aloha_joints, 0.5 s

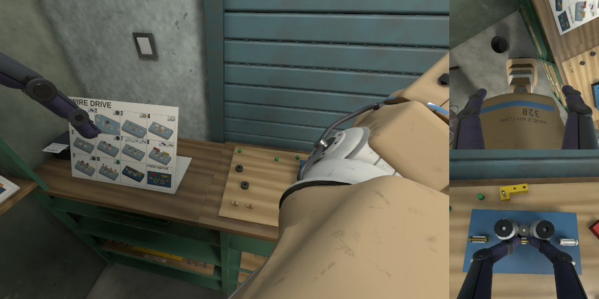R joints 30 139 -114 130 5 -18 -130, -4 -649 79, 14 -42 -90, -94 -33 0, 13, tips 0 -15 145, 0 15 146. L joints 166 -19 -131 63 -2 93 -40, 280 -46 437, 0 0 -100, 0 -100 0, 126, tips 0 75 146, 0 -74 147. Torso joints 515. Base. Head -54 40. Camera 66 -72 544, 45 -62 -65, -81 -58 0
[2.892, -0.325, -2.279, 1.108, -0.028, 1.616, -0.692, 1.00, 0.000, 0.075, 0.146, 0.000, -0.074, 0.147, 0.518, 2.432, -1.986, 2.273, 0.081, -0.316, -2.273, 0.11, 0.000, -0.015, 0.145, 0.000, 0.015, 0.146, 0.515, 0.000, 0.000, 0.000, -0.948, 0.700]

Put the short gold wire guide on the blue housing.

[2.891, -0.327, -2.279, 1.105, -0.028, 1.618, -0.692, 1.00, 0.000, 0.075, 0.146, 0.000, -0.074, 0.147, 0.524, 2.421, -1.993, 2.267, 0.084, -0.321, -2.274, 0.00, 0.000, -0.011, 0.144, 0.000, 0.007, 0.144, 0.515, 0.000, 0.000, 0.000, -0.947, 0.700]
